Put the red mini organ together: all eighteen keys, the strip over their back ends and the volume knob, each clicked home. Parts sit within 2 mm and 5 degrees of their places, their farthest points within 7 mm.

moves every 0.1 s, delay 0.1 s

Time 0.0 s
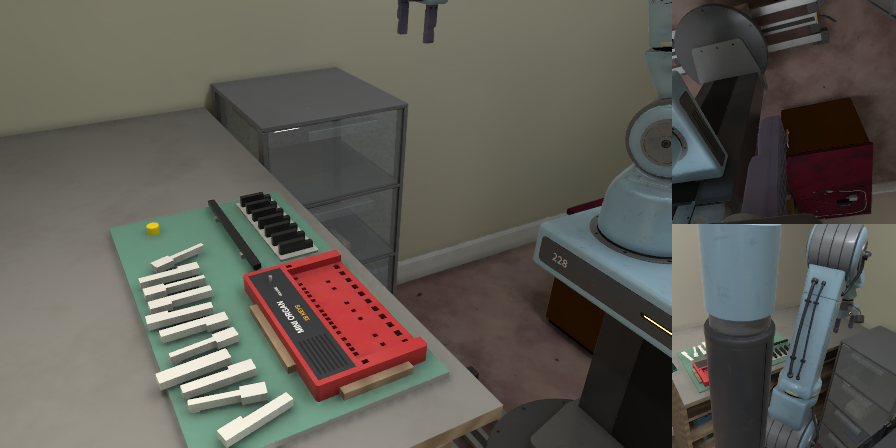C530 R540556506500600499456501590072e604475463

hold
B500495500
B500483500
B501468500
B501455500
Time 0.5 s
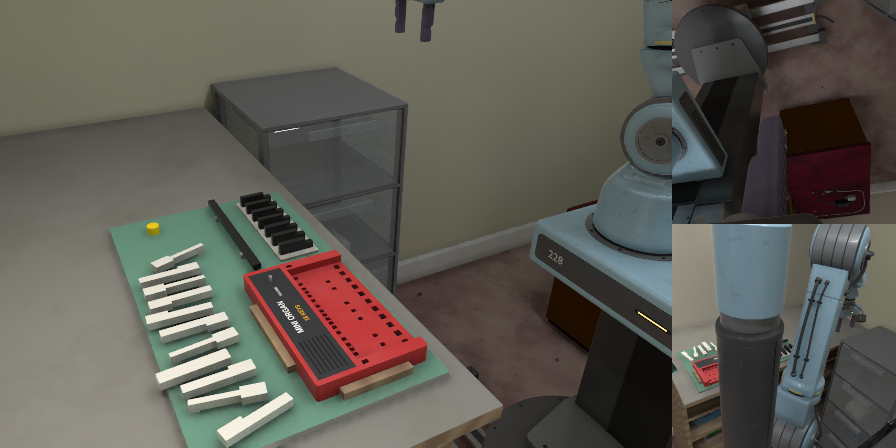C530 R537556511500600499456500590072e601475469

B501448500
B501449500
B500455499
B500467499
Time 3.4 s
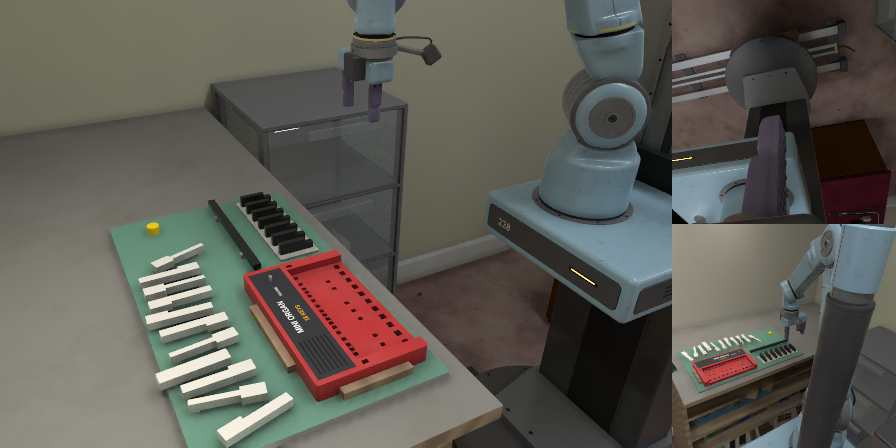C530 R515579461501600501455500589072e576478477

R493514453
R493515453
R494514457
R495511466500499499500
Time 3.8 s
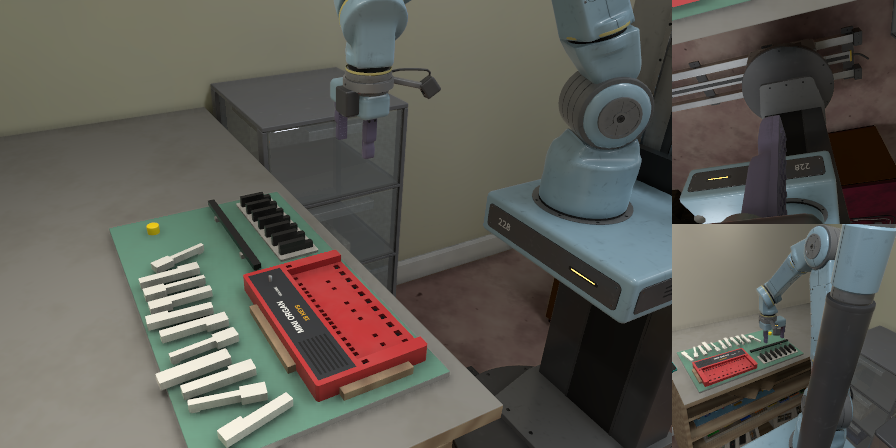C530 R512586441501600501455500589072e566482470

R496507475
R497505483
R499503492
hold
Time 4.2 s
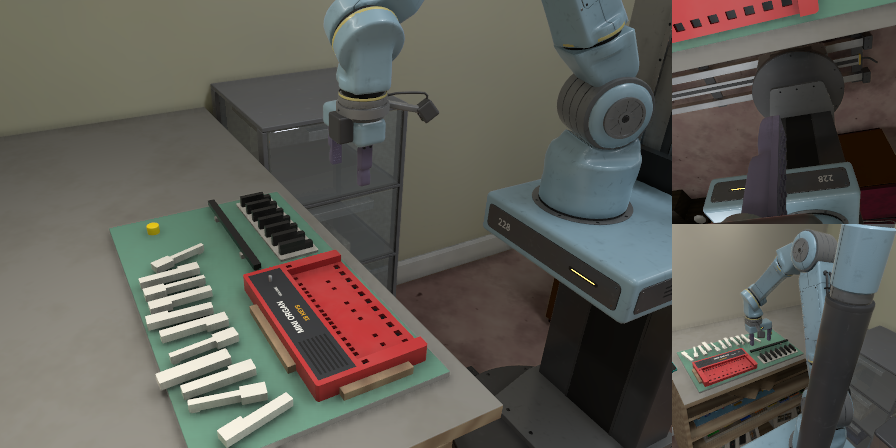C530 R510589431502600501454500589072e562485466

hold
hold
R495503493500500500460
R490507485500500500460
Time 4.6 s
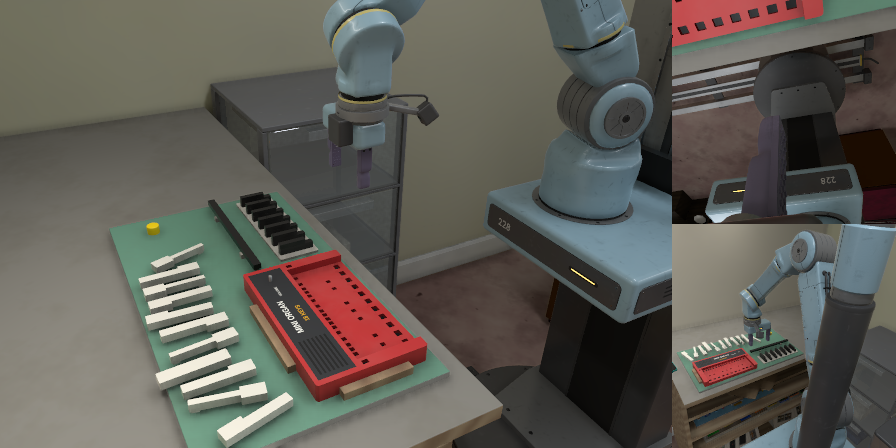C530 R510589430502600501454500589070e561485465

R483513475500500500460e477515489
R478517468500500501460
R474520463499500501471
R473521460
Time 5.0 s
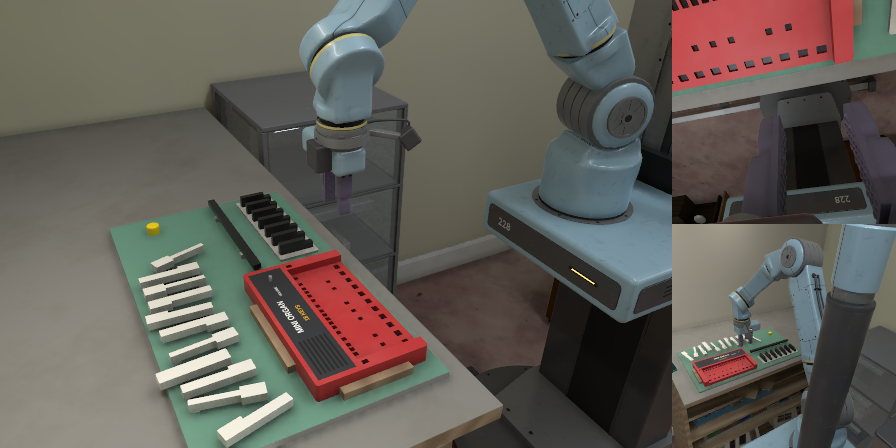C530 R502595419501600501454500589025e553491461

R472520460
R472521459
R471521459
R471521459
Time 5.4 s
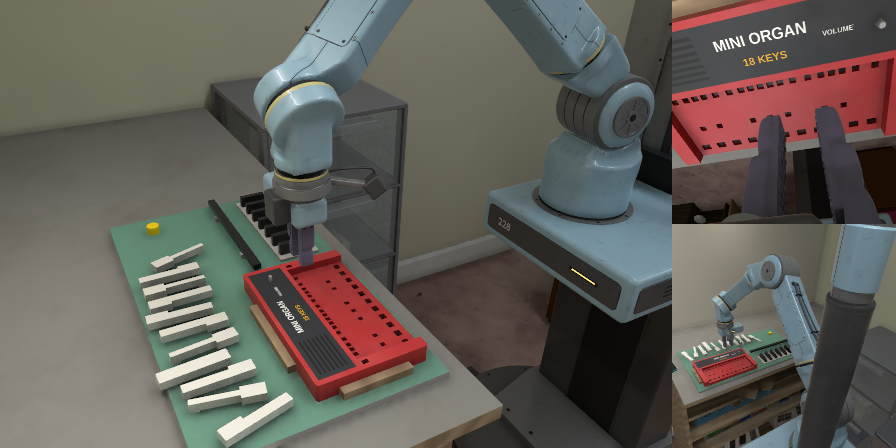C530 R488605400501600500454500589017e538508445

R472517459499501501500
R472514459
R474512462
R476513465
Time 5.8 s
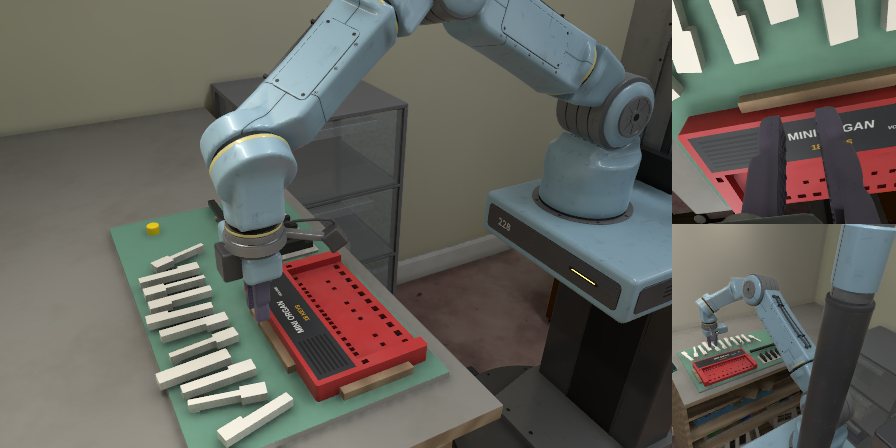C530 R476612382501600500455501589017e531526433

R480514471
R486514479
R492512488
R496510495
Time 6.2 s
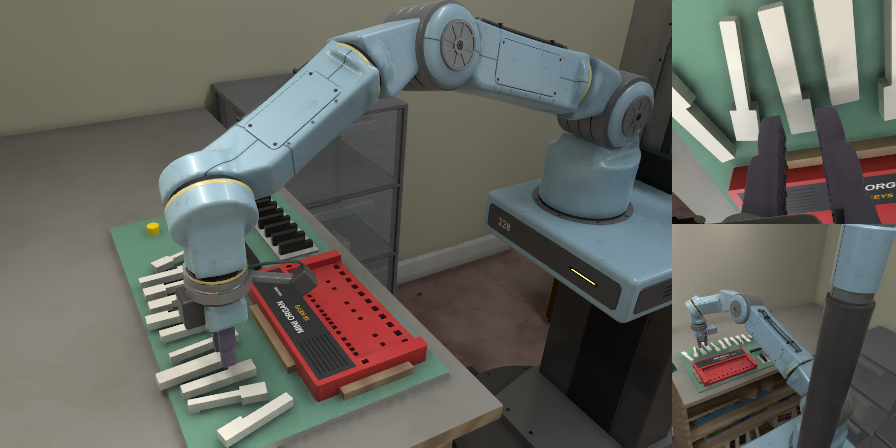C530 R470617373501600500455501589017e528540425

R499505499
hold
R500500500
hold
R500501500
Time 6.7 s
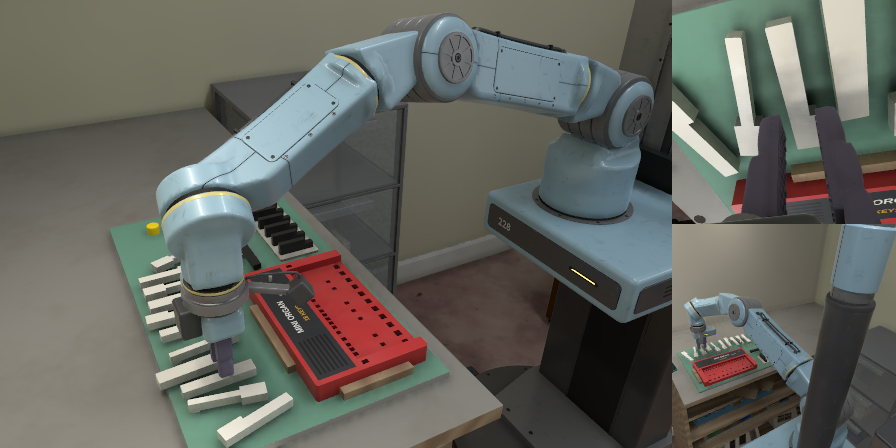C530 R469619373501600499455501589017e528543424

R500505500
R499509500
R499510500
R500507501
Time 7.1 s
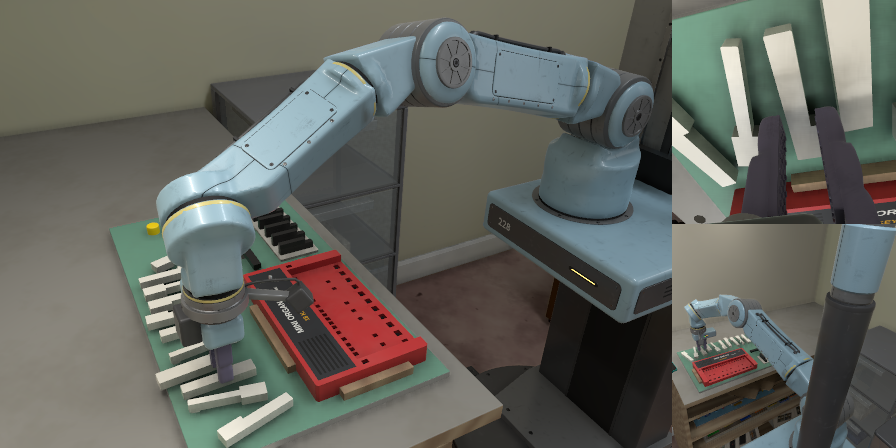C530 R469622373501600499455501589017e527545424

R500503501
hold
hold
R500500500500500500482
hold
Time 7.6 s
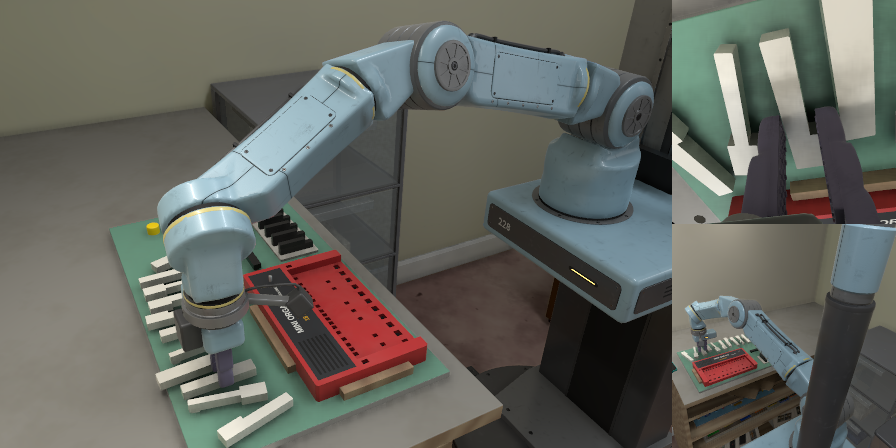C530 R469623373501600499455501589017e527545424

hold
hold
hold
hold
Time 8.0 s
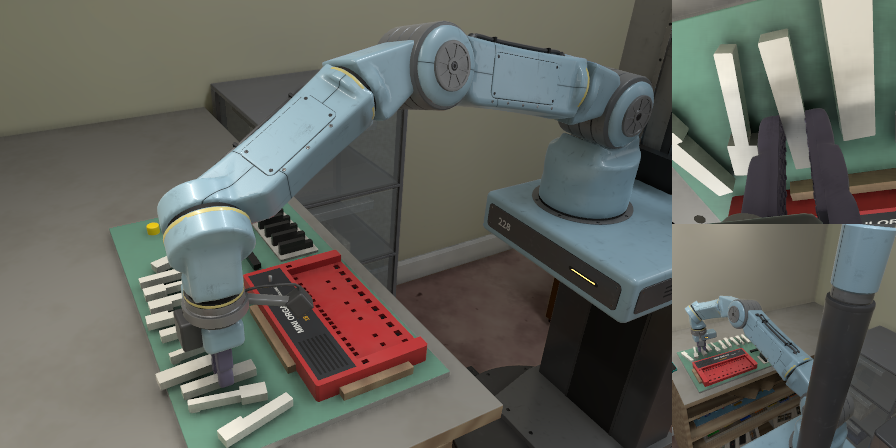C530 R469623373501600499455501589012e527545424

R500496500
R500491500
R502486501
R505484502
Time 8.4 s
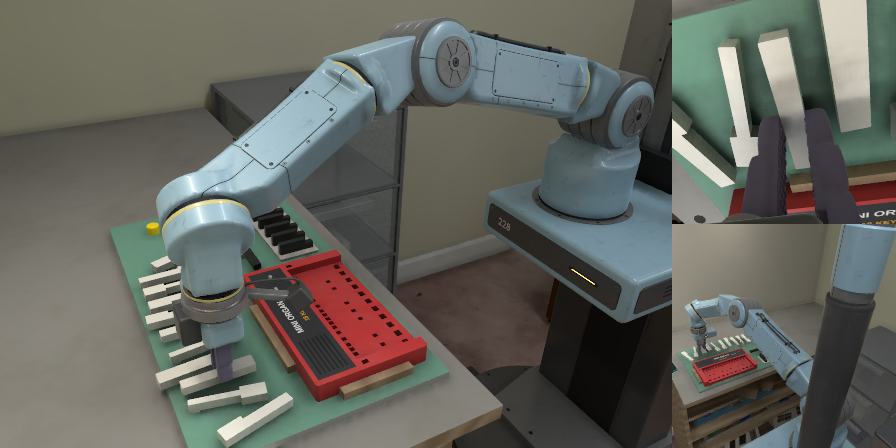C530 R469620373501600499455501589012e528543424

R515483504
R525482506
R535485509e513458515
R541491510
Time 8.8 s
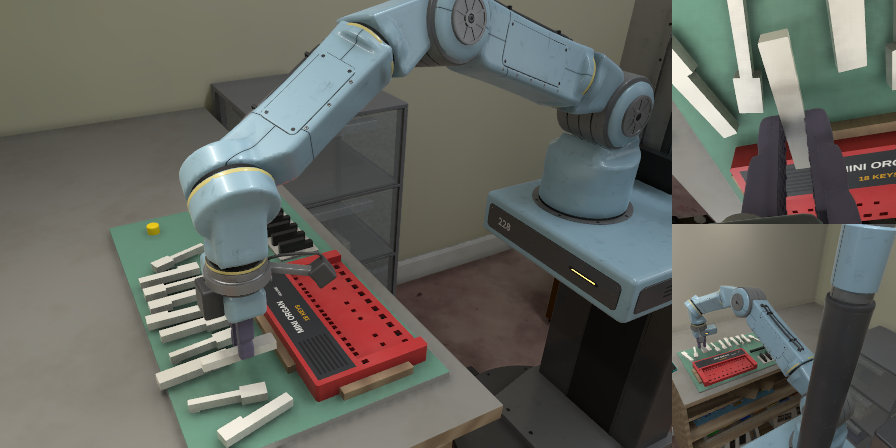C530 R479613375500600499455501589012e532528428

R544496511
R545499510
R544500511
R543500511
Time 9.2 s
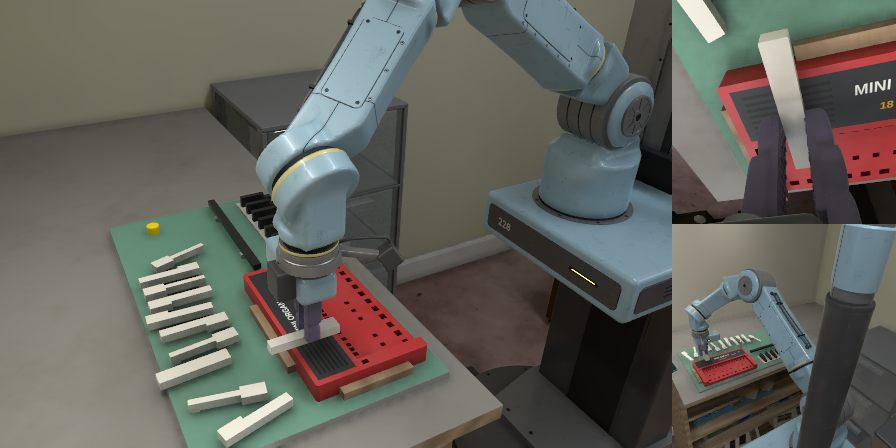C530 R499612380500600499455501589012e541513433

R542500510
R538502509
R530507508
R522512505
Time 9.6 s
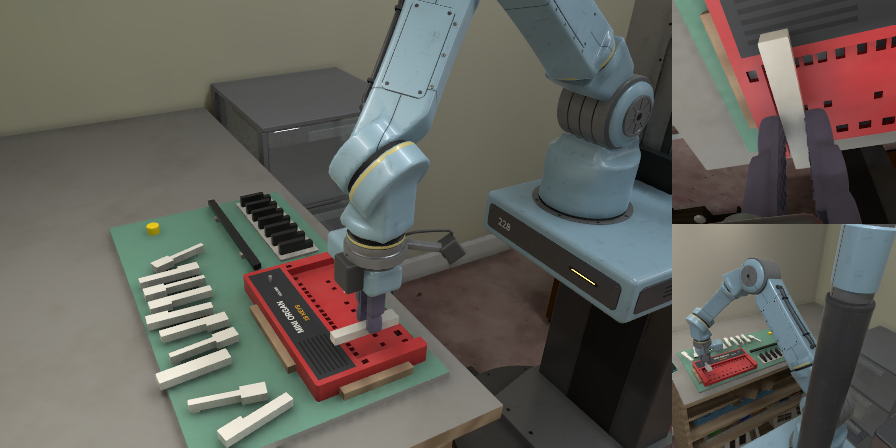C530 R515613384500600499455501589012e548505433

R512513503
R506510501
R501506500
hold
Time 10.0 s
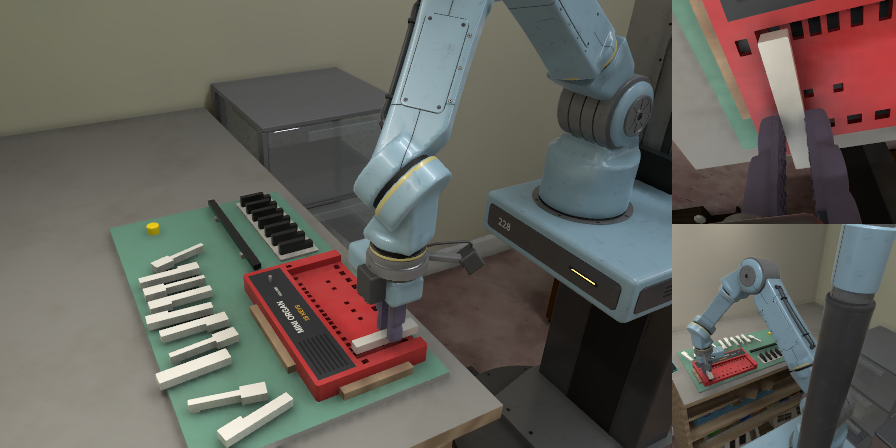C530 R518617384501600500455501589012e548506432

R500500500
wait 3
R500501500499499500500
R500502499
R500505500
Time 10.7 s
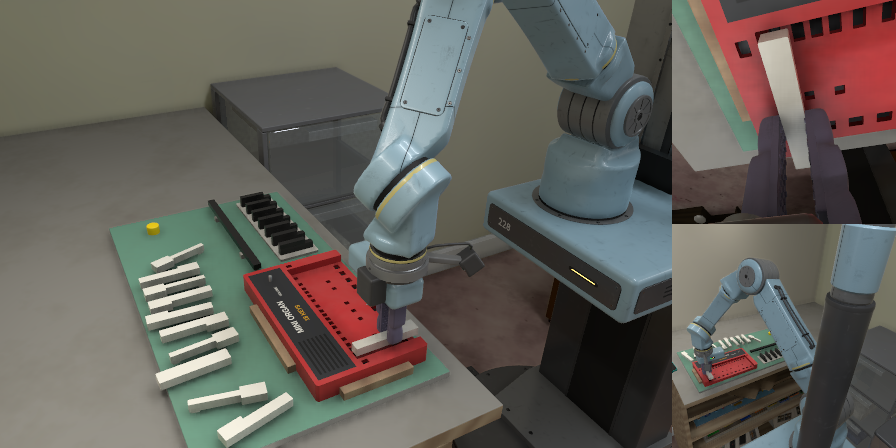C530 R519618385501600499454501589012e548506432

R500506499
R500505500
R500504500
hold
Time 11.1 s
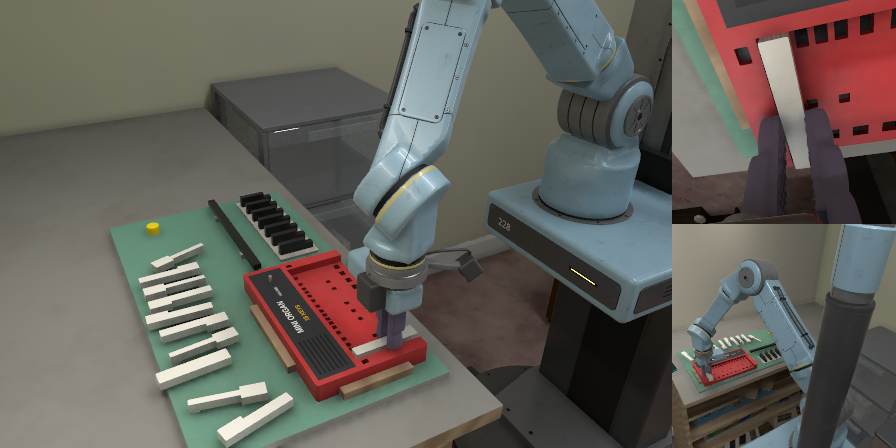C530 R518620384501600499454501589012e547507431

hold
R500501500
hold
R500501500500500500510
R500501500500500500506
hold
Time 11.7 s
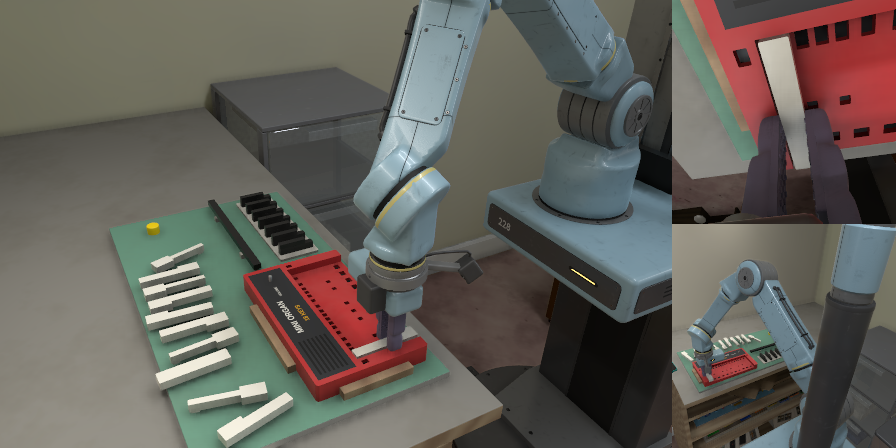C530 R519620384501600499454501589015e547507431

hold
R500500500
R500497500
R500494499
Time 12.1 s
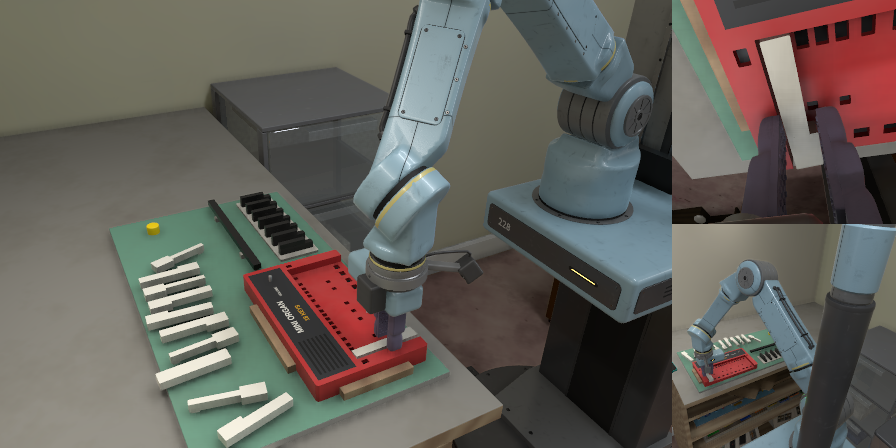C530 R519620384501600499454501589018e547507431

R500493500
R498495501
R494498505502500501500
R492501507504500502500
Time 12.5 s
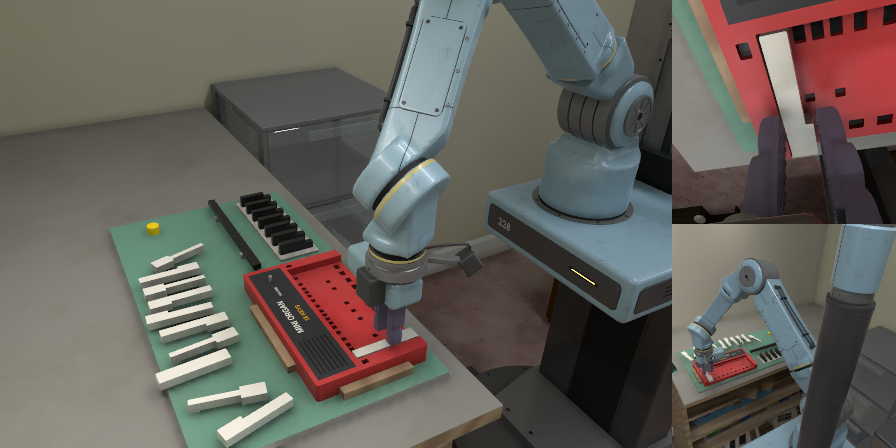C530 R517617385500600500454500589018e548506432

R495505504
R498508501
R500509500
R501509500
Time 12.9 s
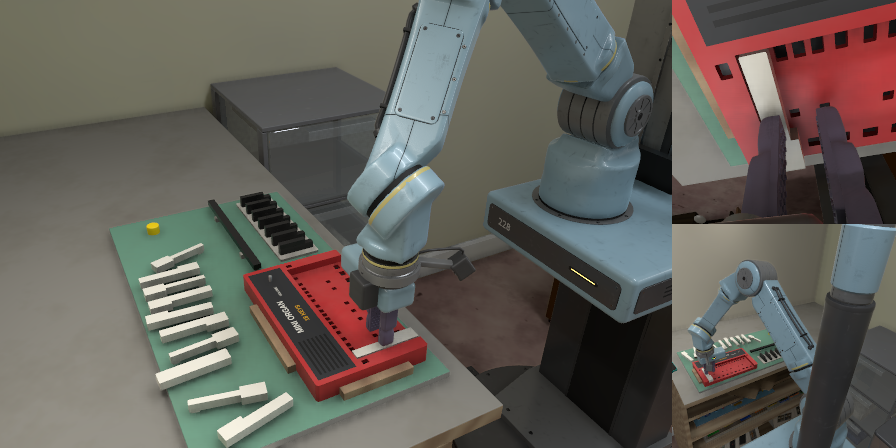C530 R516620386499600502454498589018e547508431

hold
R501507500
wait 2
R501500500501500500496
R500493500
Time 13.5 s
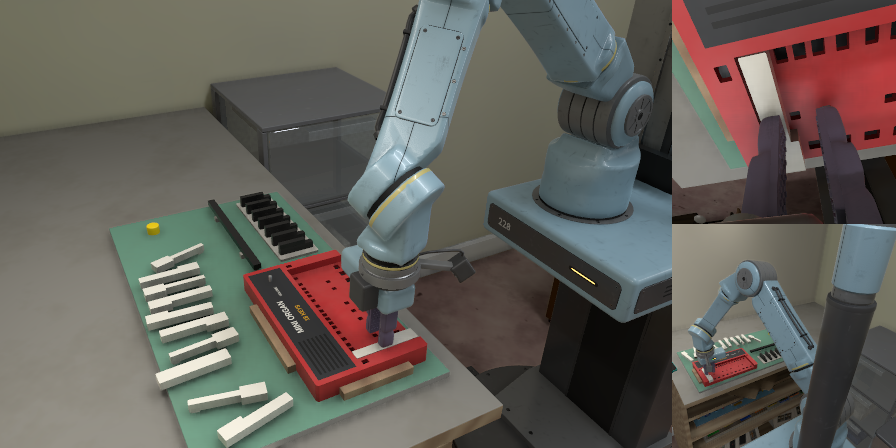C530 R516620386499600502454497589015e547508431

R495487497500501500500
R488484494499502500500
R476486489500503500500
R466488484500504500500e486515499
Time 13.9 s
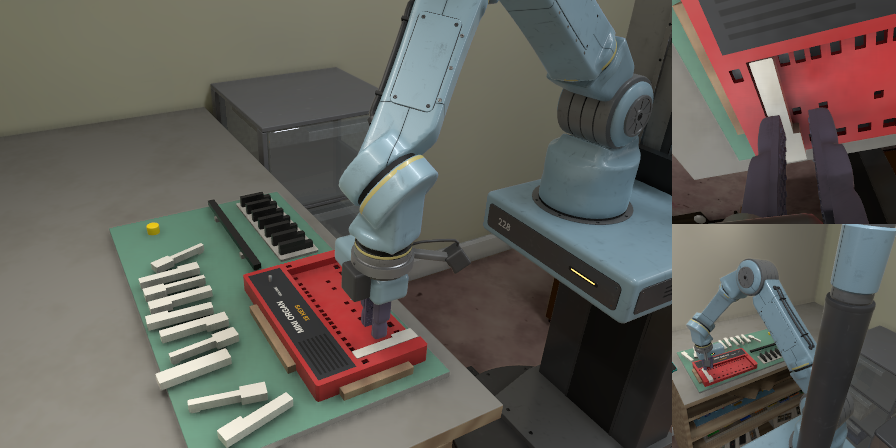C530 R511614383499600502457498590014e547507431

R460494481499505499500
R457498480498506499500
R456499479499506500500
R456500479499506500500
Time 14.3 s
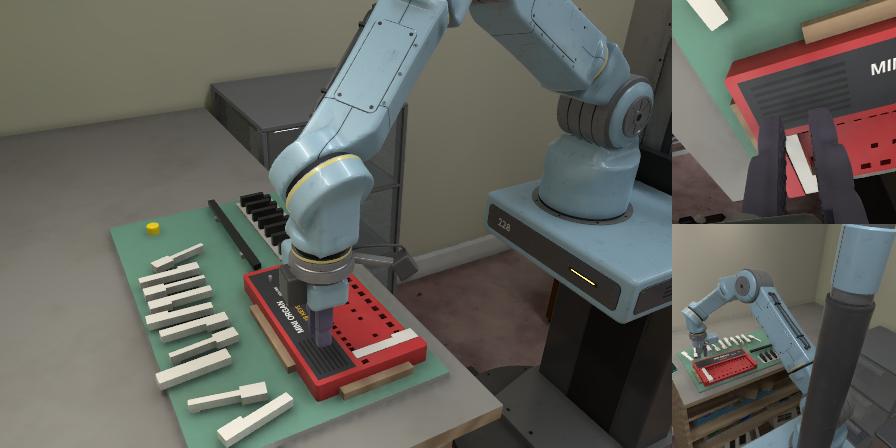C530 R493612375500600501464499593014e539519428

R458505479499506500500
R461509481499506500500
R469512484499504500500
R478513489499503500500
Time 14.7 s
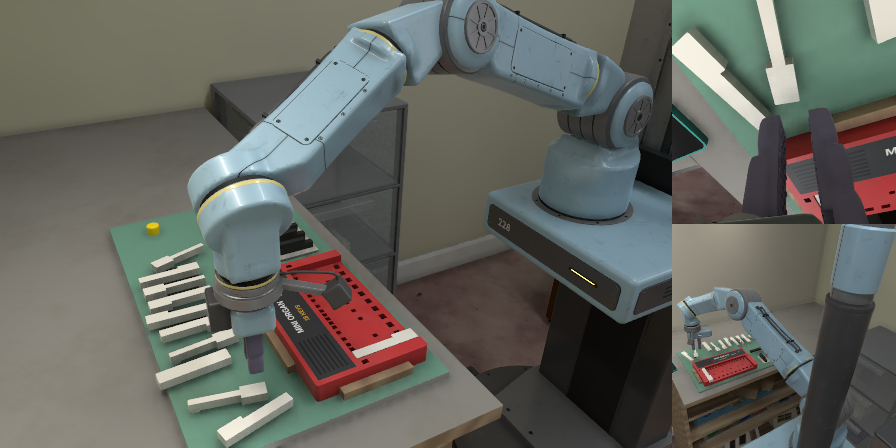C530 R476616367501600500472500596014e532538421

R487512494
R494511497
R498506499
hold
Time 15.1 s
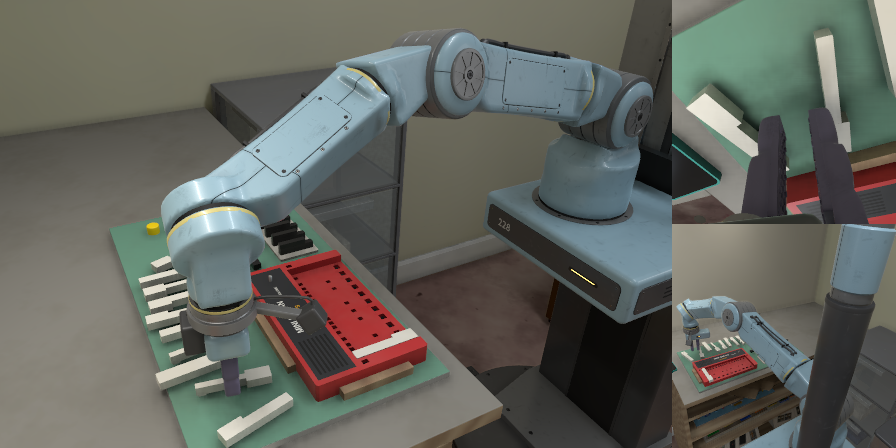C530 R472620366501600499473501596014e530546419

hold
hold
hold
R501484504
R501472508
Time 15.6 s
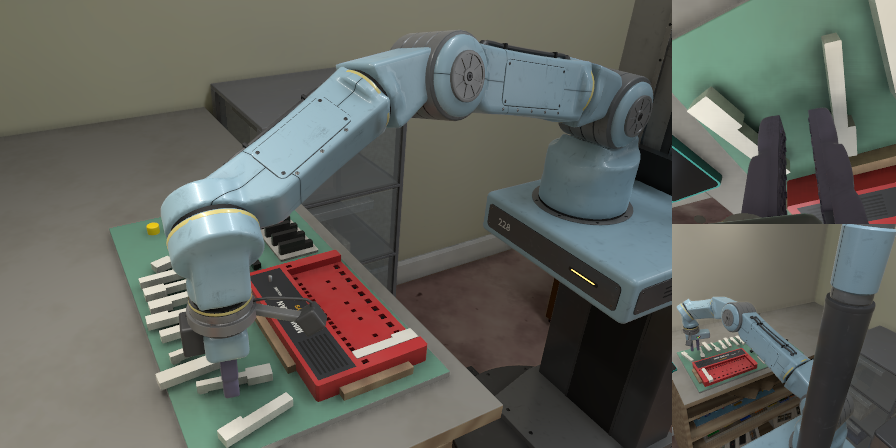C530 R473620366501600499473501596014e531544419

R501482511500499501500
R501503511
R502514511500499500500
R502514511
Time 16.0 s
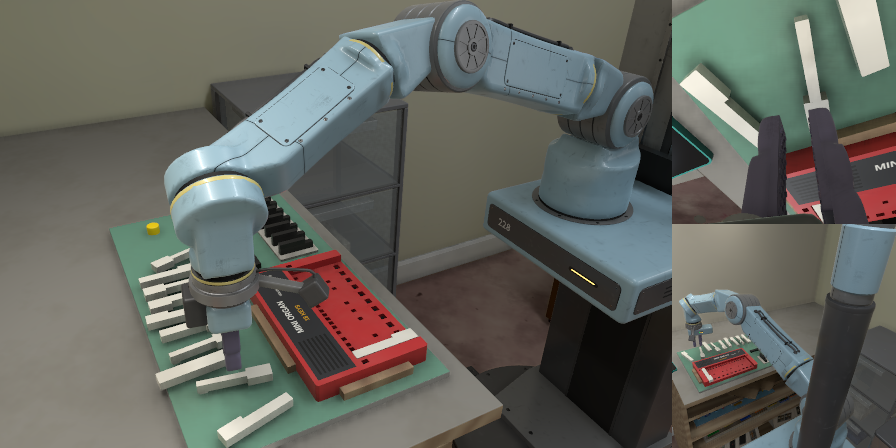C530 R473615370500600499472501596014e531538423

R501513508500499500500
R500511504
R500506501
hold
